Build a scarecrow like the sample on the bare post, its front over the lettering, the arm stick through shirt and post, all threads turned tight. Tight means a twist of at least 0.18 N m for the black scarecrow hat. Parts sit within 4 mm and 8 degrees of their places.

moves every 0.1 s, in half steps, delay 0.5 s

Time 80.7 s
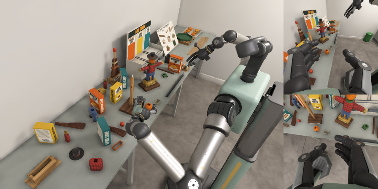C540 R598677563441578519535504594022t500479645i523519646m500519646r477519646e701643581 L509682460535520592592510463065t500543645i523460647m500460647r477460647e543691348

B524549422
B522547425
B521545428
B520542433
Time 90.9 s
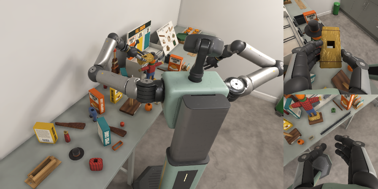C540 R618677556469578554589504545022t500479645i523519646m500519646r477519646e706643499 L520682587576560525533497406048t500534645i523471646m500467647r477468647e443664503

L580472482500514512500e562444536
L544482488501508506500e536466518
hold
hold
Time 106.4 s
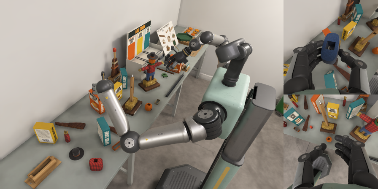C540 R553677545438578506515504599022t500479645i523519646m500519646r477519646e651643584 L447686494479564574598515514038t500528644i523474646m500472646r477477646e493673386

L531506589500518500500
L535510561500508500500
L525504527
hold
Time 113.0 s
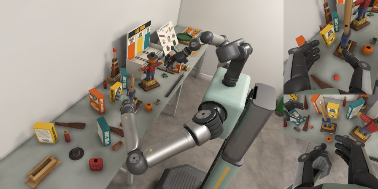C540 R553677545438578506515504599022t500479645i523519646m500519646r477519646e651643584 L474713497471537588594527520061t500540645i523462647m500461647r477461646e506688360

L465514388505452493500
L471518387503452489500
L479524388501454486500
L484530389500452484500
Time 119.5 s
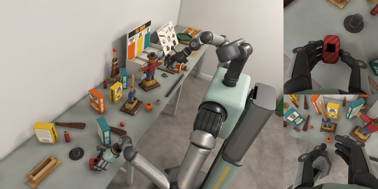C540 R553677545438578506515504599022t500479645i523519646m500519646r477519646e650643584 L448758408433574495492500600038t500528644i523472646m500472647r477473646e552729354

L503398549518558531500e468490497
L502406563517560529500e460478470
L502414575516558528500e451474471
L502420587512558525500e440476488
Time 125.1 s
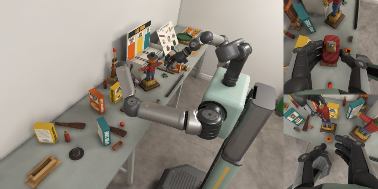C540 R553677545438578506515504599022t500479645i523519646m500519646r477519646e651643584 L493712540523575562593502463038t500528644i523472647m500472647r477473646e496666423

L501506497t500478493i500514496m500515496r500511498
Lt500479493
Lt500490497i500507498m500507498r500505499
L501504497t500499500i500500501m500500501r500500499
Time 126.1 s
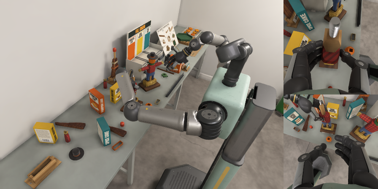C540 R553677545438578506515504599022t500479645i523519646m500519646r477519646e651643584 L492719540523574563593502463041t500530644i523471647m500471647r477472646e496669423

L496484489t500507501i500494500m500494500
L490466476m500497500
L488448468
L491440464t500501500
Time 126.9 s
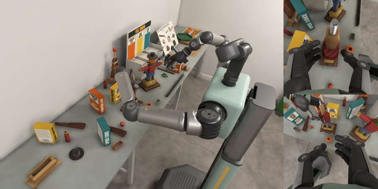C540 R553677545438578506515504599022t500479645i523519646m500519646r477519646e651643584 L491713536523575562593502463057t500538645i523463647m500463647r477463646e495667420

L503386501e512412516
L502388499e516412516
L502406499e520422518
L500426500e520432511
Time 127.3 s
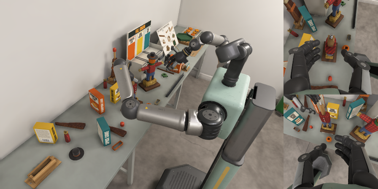C540 R553677545438578506515504599022t500479645i523519646m500519646r477519646e651643584 L490693533523575563593502463057t500538645i523463647m500463647r477463647e494657419

L499454498
L501480497
hold
hold
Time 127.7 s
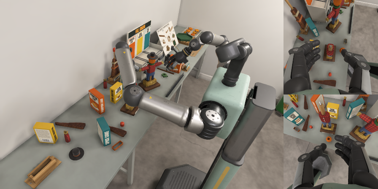C540 R553677545438578506515504599022t500479645i523519646m500519646r477519646e651643584 L490670533523575562593502463057t500538645i523463647m500463647r477463647e497639422

hold
hold
hold
L501498495
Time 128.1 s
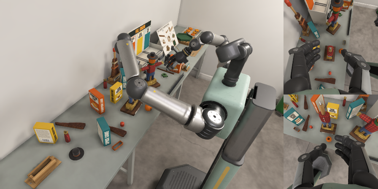C540 R553677545438578506515504599022t500479645i523519646m500519646r477519646e650643584 L490664533523575562593502463057t500538645i523463647m500463647r477463647e499633422

hold
L501498495
hold
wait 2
B504496496
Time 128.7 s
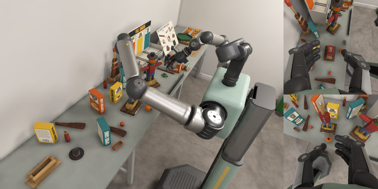C540 R553677545438578506515504599022t500479645i523519646m500519646r477519646e651643584 L490664533523575562593502463057t500538645i523463647m500463647r477463647e499633422

B511488488
B519480480
B525473474
B530466467
B535460462
B539456457
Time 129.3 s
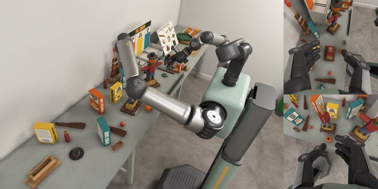C540 R555677549438578508517503598022t500479645i523519646m500519646r477519646e652643586 L491664538525574562592503461057t500538645i523463647m500463647r477463647e498633427

B541453454
B543450451
B544449451
B544450451
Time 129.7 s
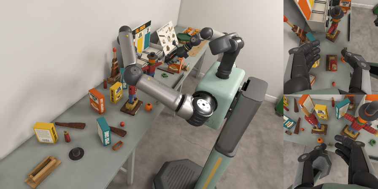C540 R562677578440578514527504596022t500479645i523519646m500519646r477519646e662643601 L498665574531575559587502451057t500538645i523463647m500463647r477463647e494633458

B543450452
B540454455
B537459459
B532464464
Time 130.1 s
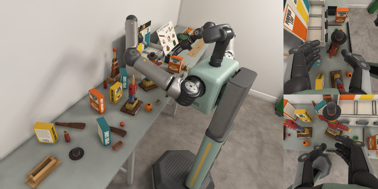C540 R576677609442578521539504592022t500479645i523519646m500519646r477519646e680643621 L512665613538575554580502440057t500538645i523463647m500463647r477463647e493633503

B527470471
B521476477
B514484484
B507492492
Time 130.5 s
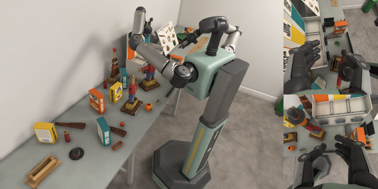C540 R596678641445578529551504586022t500479645i523519646m500519646r477519646e700643638 L533665654545575548571502430057t500538645i523463647m500463647r477463647e498633547

hold
hold
hold
hold
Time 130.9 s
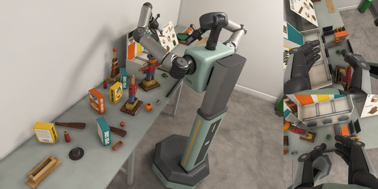C540 R608678657447578533558504581022t500479645i523519646m500519646r477519646e712643646 L547665675549575545566502425057t500538645i523463647m500463647r477463647e503633570

hold
hold
hold
hold
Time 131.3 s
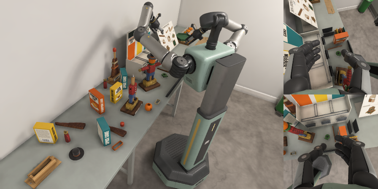C540 R608677655448578534558504582022t500479645i523519646m500519646r477519646e712643647 L546664673549575545566502425057t500538645i523463647m500463647r477463647e503633571

hold
hold
Lt500503501i500496501m500497501r500496501
Lt500512503i500481501m500488502r500483501
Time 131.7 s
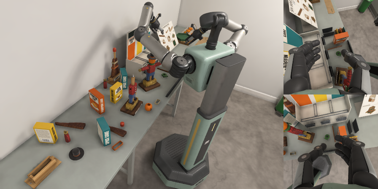C540 R608678657448578533558504581022t500479645i523519646m500519646r477519646e712643647 L547665675549575545566502425057t500538645i523463647m500463647r477463647e504633571

Lt500523503i500461497m500475502r500454495
Lt500532500i500451490m500468499r500447488
Lt500529498i500454483m500474498r500459486
Lt500519497i500470485r500479489
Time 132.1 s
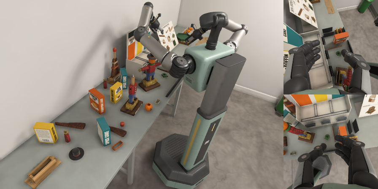C540 R608677656448578533558504581022t500479645i523519646m500519646r477519646e712643647 L546664674549575545566502425058t500539645i523462647m500463647r477462647e504633571

Li500484489r500487491
Li500493494r500491492
hold
L485496486506512510500t500497499m500504500
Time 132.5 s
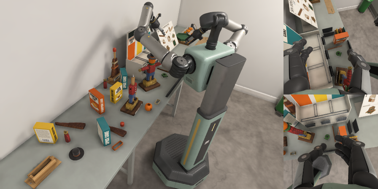C540 R608677656448578533558504581022t500479645i523519646m500519646r477519646e712643647 L546664674549575545566502425117t500567648i523414641m500432648r477411640e504633571

L461496472518530527500t500493500m500507500e488470475
L438496457525544539500t500490499m500510499e480458458
L423498447526552545500t500490499m500510499e480452449
L412502440524558546500t500491499m500510499e481452444
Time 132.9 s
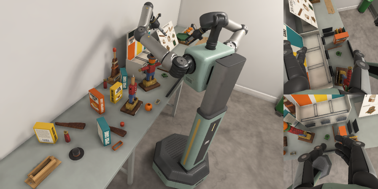C540 R608677656448578533558504581022t500479645i523519646m500519646r477519646e712643647 L546665674549575545565503424126t500575645i523398630m500426647r477401633e504633571

L406508437522560545500t500492500m500510500e482460446
L399514434519562545500t500494500m500511500e483468447
L395518431516562544500t500494500m500512500
L395520431515560542500t500493500m500512500
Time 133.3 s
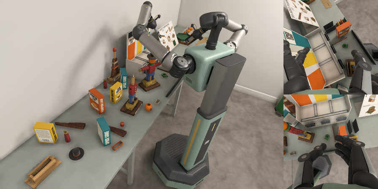C540 R608677656448578533558504581022t500479645i523519646m500519646r477519646e712643647 L534664667541580544537529412111t500565645i523398629m500437647r477402633e500626562

L394524429512562541500t500492500m500512500
L396526428509564539500t500492499m500512500
L397528430506564538500t500492499m500512500e500480472
L396534433505562536500t500491500m500505500
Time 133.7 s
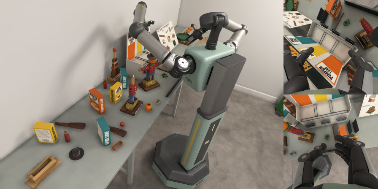C540 R608677656448578533558504581022t500479645i523519646m500519646r477519646e712643647 L510668651531587539476546415088t500557645i523398629m500451646r477402633e495618550

L399538434504564535500t500491500m500505500
L402542434500564532500t500491500m500504500
L403548436497566532500t500491500
L407554439496568530500t500490500m500502500e493516508
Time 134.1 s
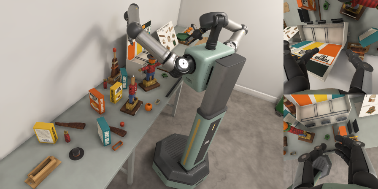C540 R608677656448578533558504581022t500479645i523519646m500519646r477519646e712643647 L490674638522592533434539436069t500550645i523398629m500463646r477402633e493615540

L409560442495570528500t500496500i500501501m500507499r500496496e488528511
L411570443493570527500t500489498i500503503m500519495r500498499e487534517
L418576446491572524500t500499500i500499500m500499500r500495496e485544522
L427586450488574523500t500497500m500498501e484554528
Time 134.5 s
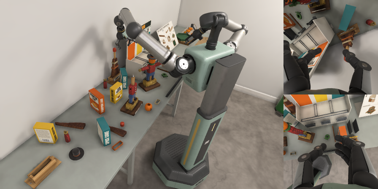C540 R608677656448578533558504581022t500479645i523519646m500519646r477519646e712643647 L468683624513596525405519477054t500540645i523398629m500468647r477402633e492613536

L436596458487576521500t500500501m500489503e484562528
L447606464485576518500e487568533
L458610471483574514500e491574536
L472612479484568512500m500499500e493578536
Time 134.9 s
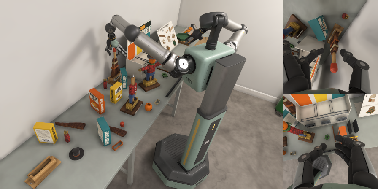C540 R608677656448578533558504581022t500479645i523519646m500519646r477519646e712643647 L448699611505599515404500528034t500532644i523399630m500480644r477401632e489621539

L483610487484562509500e500578539
L493578492488542507500e505554532
L500532496495518503500e503528517
Le502510508
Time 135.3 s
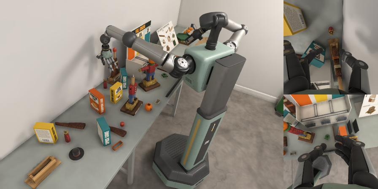C540 R608677656448578533558504581022t500479645i523519646m500519646r477519646e712643647 L435721604497600503434495575045t500532645i523399630m500470647r477397629e486635545

L502498496
hold
hold
L502498499
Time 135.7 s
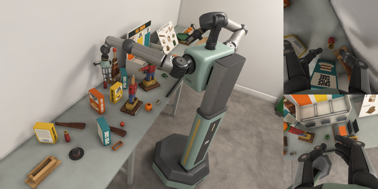C540 R608677656448578533558504581022t500479645i523519646m500519646r477519646e712643647 L432738602492600496461501592045t500532645i523399630m500470647r477397629e485646550

hold
hold
hold
hold
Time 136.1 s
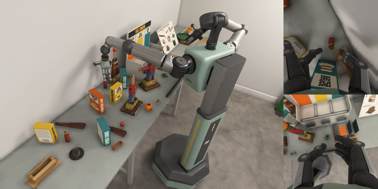C540 R608677656448578533558504581022t500479645i523519646m500519646r477519646e712643647 L432738602492600496461500592045t500532645i523399630m500470647r477397629e485646550

L504498500
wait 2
L502502499
L505518504501498502500
L507536508501496502500
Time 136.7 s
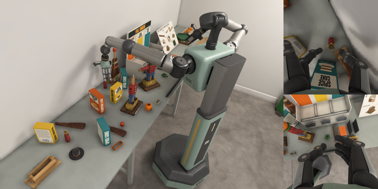C540 R608677656448578533558504581022t500479645i523519646m500519646r477519646e712643647 L433738602492600497461500592045t500532645i523399630m500470647r477397629e485646550

L505556504500496500500
L502568499t500498500m500502500
L500568496500498500500t500494500m500506500e508564521
L500558496t500491500m500509500e510560517
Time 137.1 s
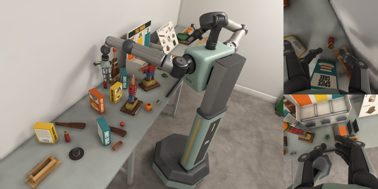C540 R608677656448578533558504581022t500479645i523519646m500519646r477519646e712643647 L433740603492600497460500592045t500532645i523399630m500470647r477397629e486647550

L500534496t500490500m500506500
Lt500495500m500506500
L503496498m500502500
Lt500493498i500500499m500512496r500501501
